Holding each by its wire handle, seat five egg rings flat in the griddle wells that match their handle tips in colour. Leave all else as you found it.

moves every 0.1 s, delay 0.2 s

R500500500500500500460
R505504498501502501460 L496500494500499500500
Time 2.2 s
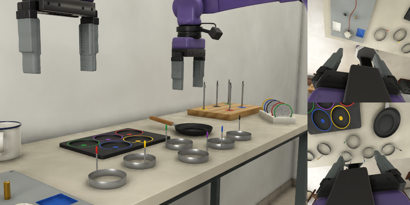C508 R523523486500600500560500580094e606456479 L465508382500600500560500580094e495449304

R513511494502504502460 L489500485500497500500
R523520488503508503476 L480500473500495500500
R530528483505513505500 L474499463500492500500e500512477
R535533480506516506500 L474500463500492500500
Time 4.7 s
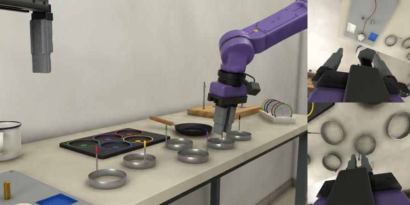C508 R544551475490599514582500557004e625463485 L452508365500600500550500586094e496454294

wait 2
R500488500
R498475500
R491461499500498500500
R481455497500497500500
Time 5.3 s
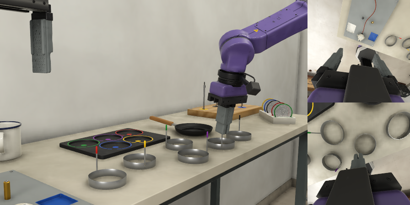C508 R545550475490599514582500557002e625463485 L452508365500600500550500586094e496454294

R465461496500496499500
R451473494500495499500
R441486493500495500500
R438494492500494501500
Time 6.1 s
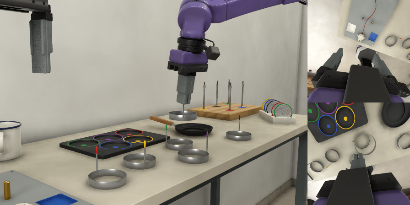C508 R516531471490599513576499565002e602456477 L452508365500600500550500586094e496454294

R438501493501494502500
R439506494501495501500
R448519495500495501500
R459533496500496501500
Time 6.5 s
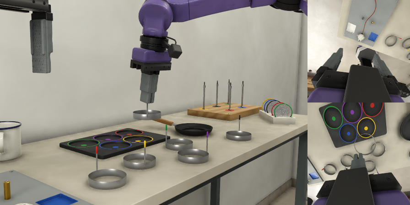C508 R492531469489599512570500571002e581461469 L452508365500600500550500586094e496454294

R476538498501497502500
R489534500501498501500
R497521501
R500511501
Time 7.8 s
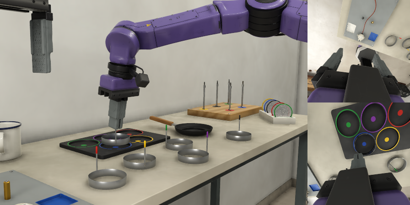C508 R475547467487599511566500575002e565476461 L452508365500600500550500586094e496454294

R500507500
R500506500
hold
hold
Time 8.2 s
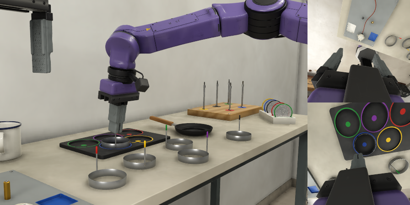C508 R475550467487599511566500575002e564478461 L452508365500600500550500586094e496454294

hold
R500500500500500500528
hold
hold
hold
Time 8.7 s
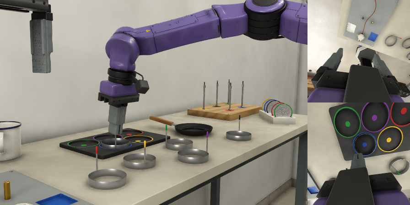C508 R475550467487599511566500575014e564478461 L452508365500600500550500586094e496454294

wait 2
R501488499
R503477497
R510472486498498498500
R518477472497497496500
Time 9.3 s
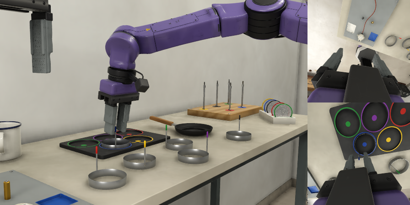C508 R475548467487599511566500575030e564478461 L452508365500600500550500586094e496454294

R526489458495497494500
R530499450495497493500e510482501
R532507447494496493500e507486500
R532508449495496493500
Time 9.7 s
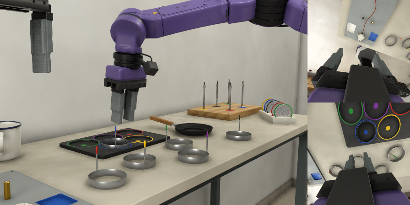C508 R482541456491599507563500577030e568470462 L452507365500600500550500586094e496454294

R527508457496497495500
R521505467497498496500
R512503480
R506502490
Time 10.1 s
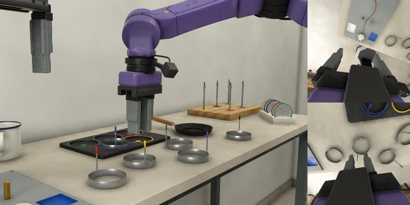C508 R493544438498600502560500580030e570466462 L452508365500600500550500586094e496454294

hold
hold
hold
R500507500
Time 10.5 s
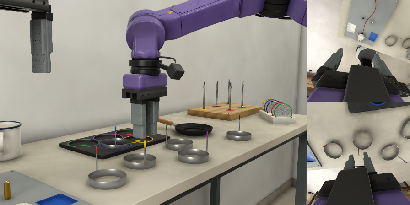C508 R495545434500600500559500581030e571465462 L452508365500600500550500586094e496454294

R500514500
R500518500
R500516500
R500511500
hold
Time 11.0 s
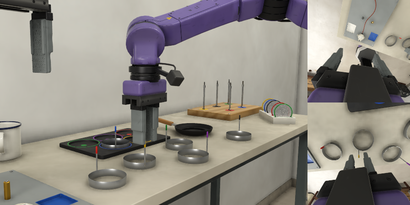C508 R495549434500600500559500581030e570467462 L452508365500600500550500586094e496454294

hold
hold
R500500500500500500470
hold
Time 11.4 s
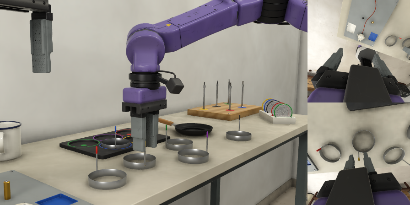C508 R495551434500600500559500581030e569469462 L452507365500600500550500586094e496454294

hold
hold
hold
hold
R500488502500501500500
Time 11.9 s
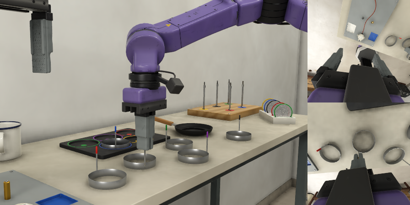C508 R495551434500600500559500581002e569469462 L452508365500600500550500586094e496454294

R500477507500502500500
R498471523500503500500
R496474539500505500500
R495483553500507500500
R494493560500507500500
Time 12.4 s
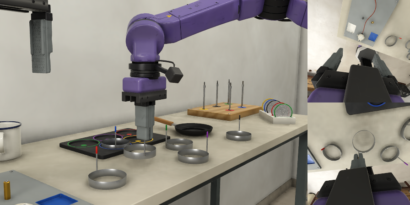C508 R495545437500600500561500579002e571466463 L452508365500600500550500586094e496454294

R494499562500508500500
R493502562500508500500
R493503561501508500500
R494506558501507500500
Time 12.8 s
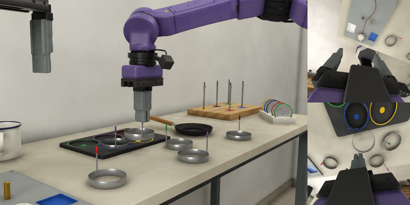C508 R493541458500600500568500573002e574467467 L452508365500600500550500586094e496454294

R495511545501505500500
R497515531
R498512515501501500500
R499507505
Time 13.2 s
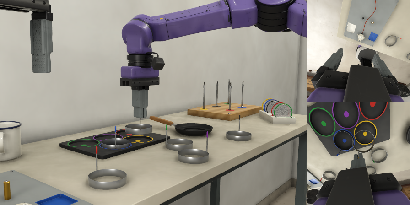C508 R491543480500600499574500567002e573474469 L452507365500600500550500586094e496454294

hold
hold
hold
hold
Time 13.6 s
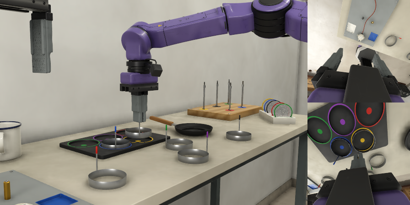C508 R490546484500600500575500566002e571477469 L452508365500600500550500586094e496454294

R500501500
R500503500
R499505499
R499506499
R500507499
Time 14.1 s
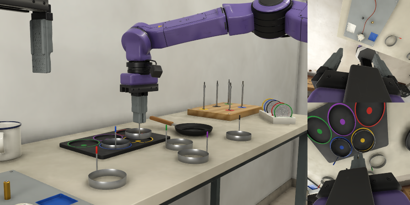C508 R490547484500600500575500566002e571477469 L452508365500600500550500586094e496454294

R500507500
R500506500
R500505500
hold
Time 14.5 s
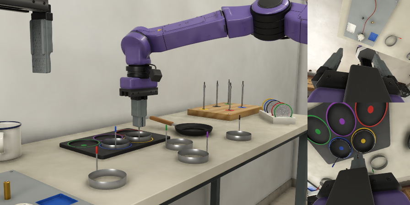C508 R490550483500600500575500566002e571478469 L452508365500600500550500586094e496454294

hold
hold
R500500500500500500528
hold
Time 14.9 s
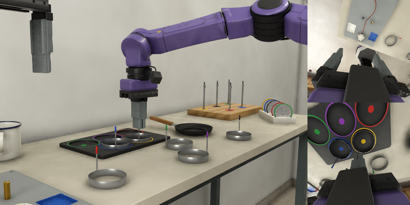C508 R490550483500600500575500566002e571479469 L452507365500600500550500586094e496454294

hold
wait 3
R500490500
R502480499500500501500
R509473495502500503500
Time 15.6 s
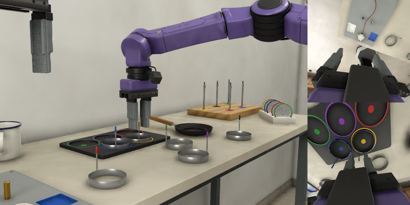C508 R490551483500600500575500566030e571479469 L452508365500600500550500586094e496454294

R520475489504499504500e529467512
R532484482506498505500
R542494476507497506500
R546502473507497507500
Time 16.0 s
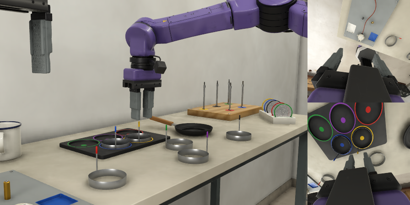C508 R493542482497600503575500566030e577471471 L452508365500600500550500586094e496454294

R547503472507496508500
R547504472507496508500
R547504472507497507500
R545504473507497506500
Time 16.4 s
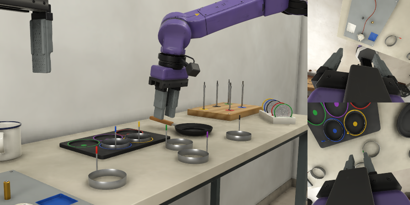C508 R509541472487598512572501570030e594461478 L452507365500600500550500586094e496454294

R543504475506498505500
R536503479505498504500
R527503484503499503500
R516502491
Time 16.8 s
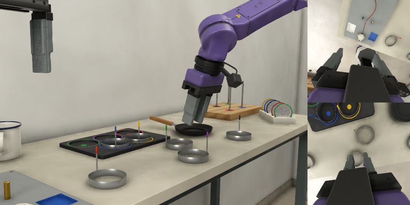C508 R525543462477595521569500573030e609456479 L452507365500600500550500586094e496454294

hold
R502501499
hold
hold
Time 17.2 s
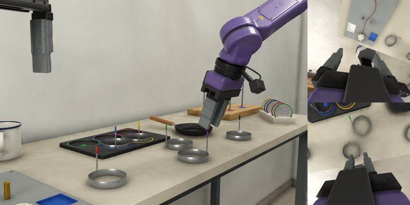C508 R533543457474594523568501573030e614455479 L452507365500600500550500586094e496454294

hold
R499508501
R498516502
R498520503
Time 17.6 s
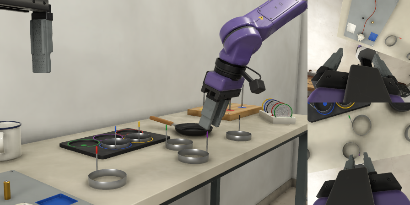C508 R533543457475594523568500573030e614454479 L452507365500600500550500586094e496454294

R498518503
R499512501
R500506500
hold
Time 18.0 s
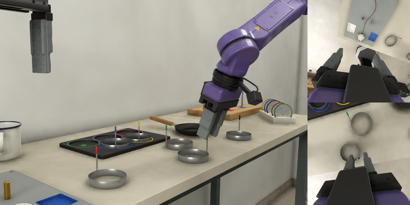C508 R532550458475594523568500573030e610457480 L452508365500600500550500586094e496454294

hold
hold
R500500500500500500470
hold
hold
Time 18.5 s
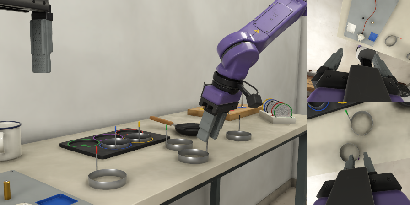C508 R532551458475594523568500573030e610457480 L452507365500600500550500586094e496454294

hold
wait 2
R500489500
R500477501
R498461502
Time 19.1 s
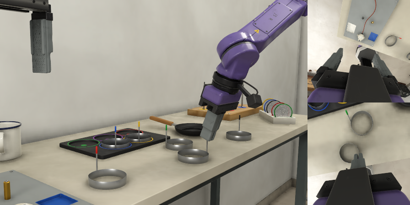C508 R532551458475594523568500573002e609457480 L452508365500600500550500586094e496454294

R494454505500501500500
R482454513
R470463522
R460478530500501500500
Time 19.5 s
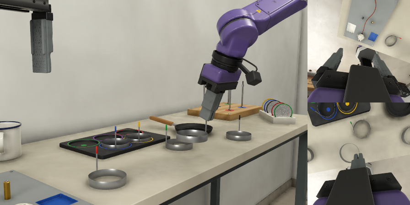C508 R531537460475594523568501573002e615453479 L453507365500600500550500586094e496454294

R455491534500502500500
R453498535
R453500536
R453501536501501501500
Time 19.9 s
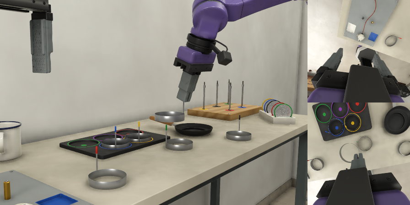C508 R516529471476594523570500572002e609452477 L452508365500600500550500586094e496454294

R453501536
R453501535501502501500
R453501536
R453505536
